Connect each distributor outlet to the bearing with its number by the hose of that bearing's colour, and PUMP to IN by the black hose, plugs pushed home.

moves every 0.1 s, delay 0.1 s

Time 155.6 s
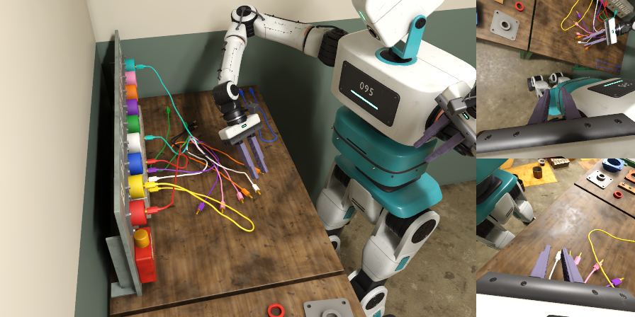C541 R521724488538582457426500433028e510643586 L608656434477591534453459578029e668640372

hold
hold
R498500499500505500497
R497501498500510500497
R495501497500515500500
R494503496500519500500
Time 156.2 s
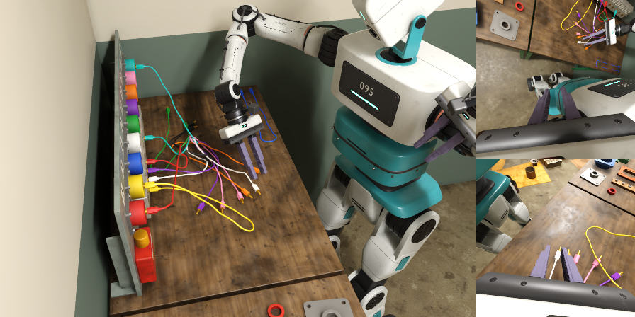C541 R520724488534582454419500441028e511644588 L608656434477591534453459578029e668640372

R495511497500516500500
R497518498500511500500
R499522499
R500521499500502500500
R500517500
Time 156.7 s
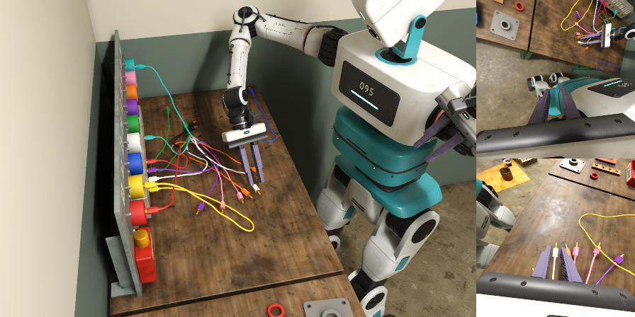C541 R518732486523582448409500459025e512645590 L608656434477591534453459578029e668640372

R500511501500500500475
hold
hold
R500500500
hold
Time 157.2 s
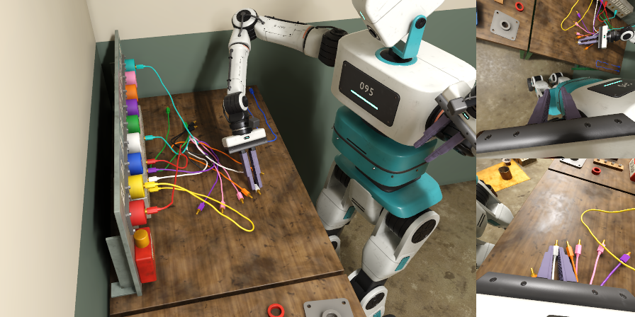C541 R518736487523582447409500460013e512647589 L608656434477591534453459578029e668640372

hold
R500489500
R500475500
R499457500500501500500
R497447499500504500500
R491455499500514500500
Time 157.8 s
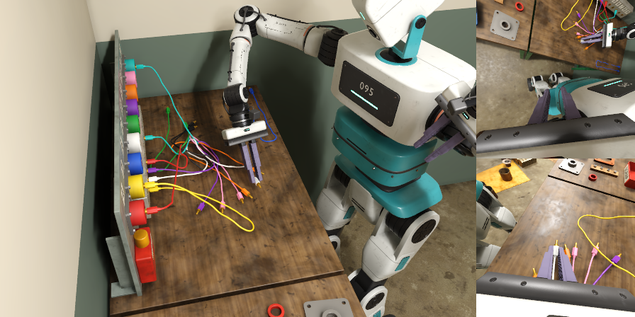C541 R518726487522582447408500460013e514645592 L608656434477591534453459578029e668640372

R485471499500523499500
R481482499500527499500
R479486499500528500500
R476486500500528500500
R473485500499528500500e501492499
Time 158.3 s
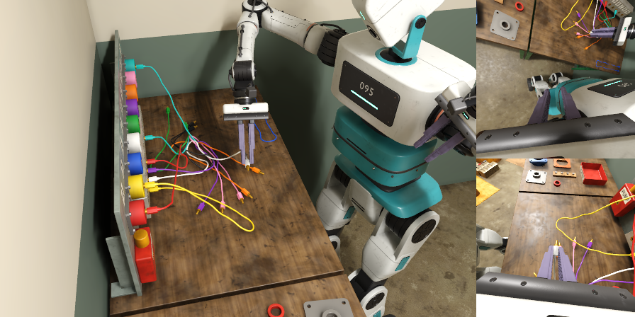C541 R509710486500582443400500499013e519641598 L608656434477591534453459578029e668640372

R469483500499529500500
R466481501499529500500
R464479501499528500500
R463478502499528500500
R462478501499528501500
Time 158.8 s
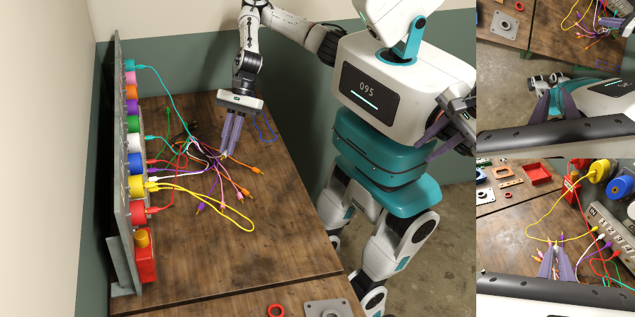C541 R492700487471581449413500550013e518637596 L608656434477591534453459578029e668640372

R462478501499529501500e489480477
R464478501499529501500
R465479502500528501500
R465481501500528501500
R465485500500527501500
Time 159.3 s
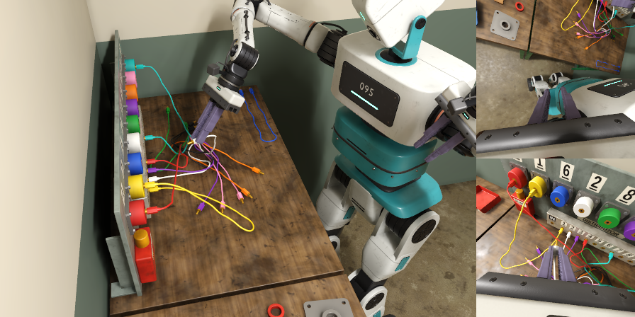C541 R472688488448580470450500587013e512627583 L608656434477591534453459578029e668640372

R461496496500519501500
R457506494500511501500e492499475
R464508494
R477504495499501501500
R490501498
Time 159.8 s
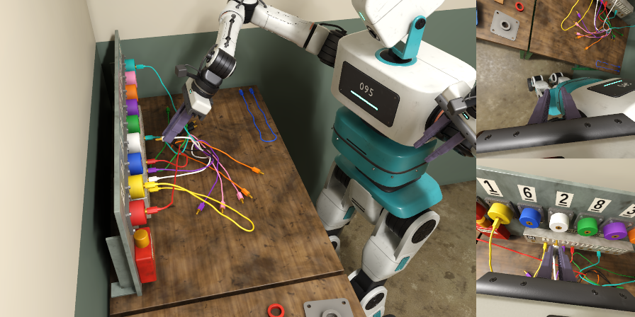C541 R452686486441580488479499598013e507624567 L608656434477591534453459578029e668640372

hold
R500500500
hold
hold
R493501499501499499500
R486502498501498498500
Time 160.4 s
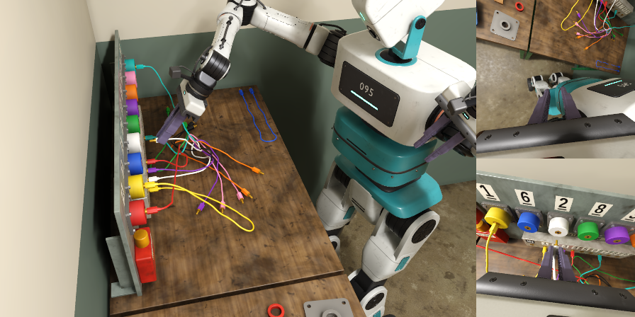C541 R449686485440579487479500598013e506625567 L608656434477591534453459578029e668640372

R486501497
R490500498
R492499499
R492500498
R492500498
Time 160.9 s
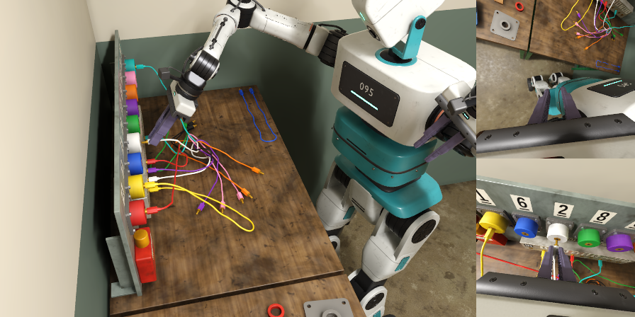C541 R443687485442580487478500597013e505626565 L608656434477591534453459578029e668640372

R492500498
R492500498
hold
R494500498499500502500
hold
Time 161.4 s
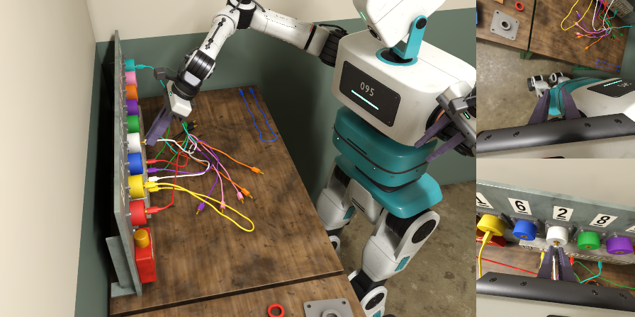C541 R441687484443581487478499598013e505626563 L608656434477591534453459578029e668640372

R496500499
R495500498
R490500497
R484499496
R480499495
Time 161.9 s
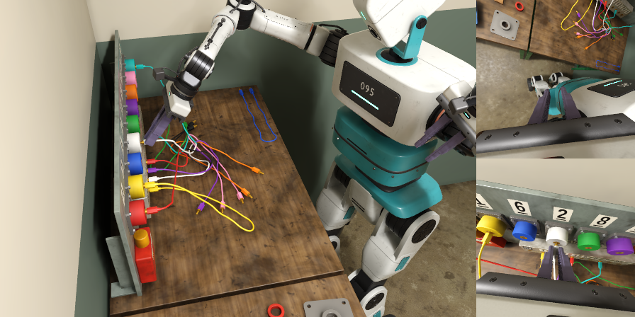C541 R440687484444582488478499598013e505627562 L609656434477591534453459578029e668640372

R476499495
R476499494e499499494
R478499495
R477499495
hold
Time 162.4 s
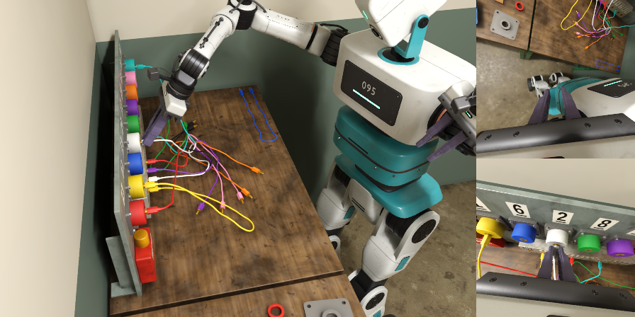C541 R439687484445583489478499598013e504626560 L609656434477591533453459578029e668640372

hold
R486499497
R494500499
R498500499
R500500500499499503516
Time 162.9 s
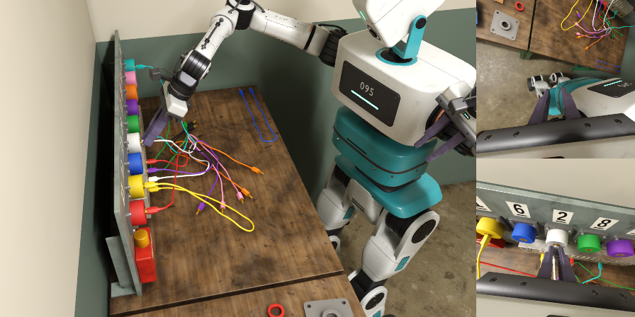C541 R439687484443581488478499598013e504626561 L608656434477591534453459578029e668640372

R501500499
R501500499499500501500
hold
hold
hold
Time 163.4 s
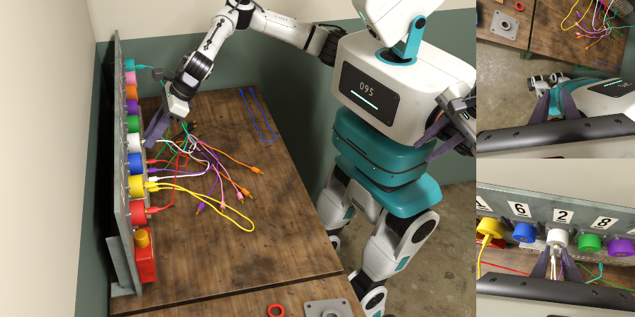C541 R440687483442580487478500598029e505626562 L608656434477591534453459578029e668640372

R499500501
hold
hold
hold
R504492501500500500496
R509483503
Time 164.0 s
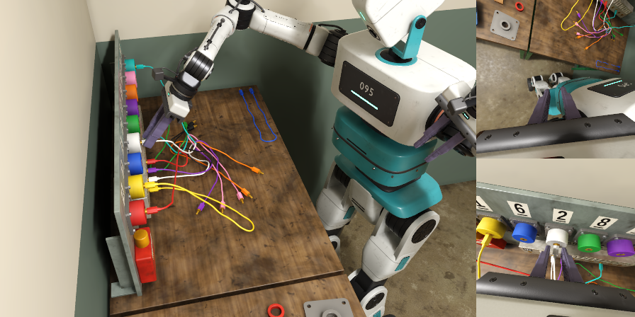C541 R440687484442580487478500598029e505626563 L608656434477591534453459578029e668640372

R520478509500503499500
R530481516501508498500e508485511
R535501525501515497500e506490509
R536522533501521496500e503499508
R538532537500523495500e501504508
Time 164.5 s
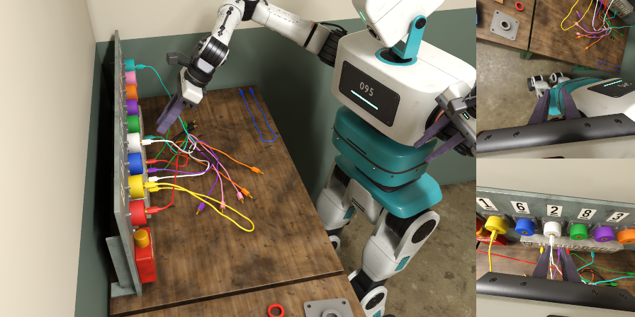C541 R452680490442581494490500599025e508621568 L608656434477591534453459578029e668640372

R540531537500523495500e501505509
R539534538500522496500e500509510
R535537536500519496500e500511511
R526541530500515497500
R518540522500510497500
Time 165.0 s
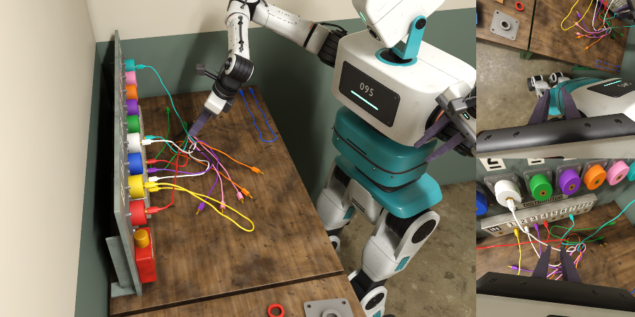C541 R473700512451586516532500595025e508627574 L608656434477591534453459578029e668640372

R511532512500506498500
R505521505
R501510501
hold
hold
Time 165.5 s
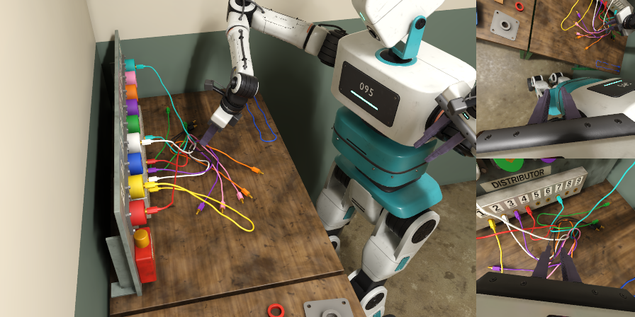C541 R477712516454586520539500592025e507631575 L608656434477591534453459578029e668640372

hold
hold
R499507499500498500500
R498515499500495500500
R498522500500494500500
R498525500500495500500e498508500
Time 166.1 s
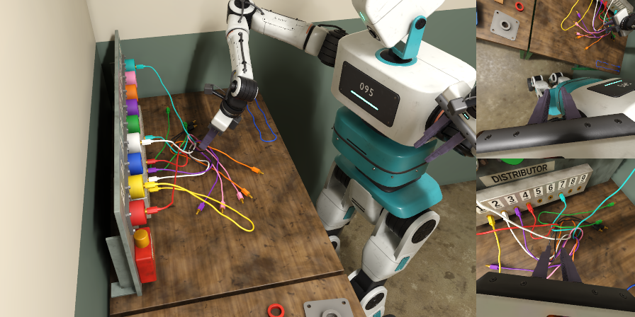C541 R477716516453586518535500594025e507633575 L608656434477591534453459578029e668640372

R500521500500497500500
R500513499
R500506500
R500502500
hold
